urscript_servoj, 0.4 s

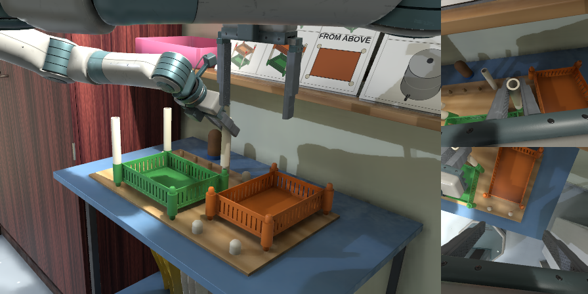R joints 92 66 -82 126 -86 96 -117, 483 -343 1094, 5 0 -100, -5 -100 0, 128. L joints 65 0 -86 92 16 -85 80, 688 -168 962, 76 -13 -64, -18 -98 0, 22. Torso joints 781. Base. Camera -187 -693 1275, 80 50 -34, 55 -84 4
servoj([1.5989, 1.1433, -1.4235, 2.2028, -1.5040, 1.6821, -2.0335]) # right
rq_move(0) # right
servoj([1.1406, -0.0033, -1.5069, 1.5989, 0.2771, -1.4837, 1.4006]) # left
rq_move(212) # left
set_torso([0.781])
set_base([0.000, 0.000, 0.0000])

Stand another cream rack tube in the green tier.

servoj([1.1348, -0.0071, -1.5100, 1.5943, 0.2718, -1.4777, 1.4006]) # left
rq_move(255) # left
set_base([0.000, 0.000, -0.0005])
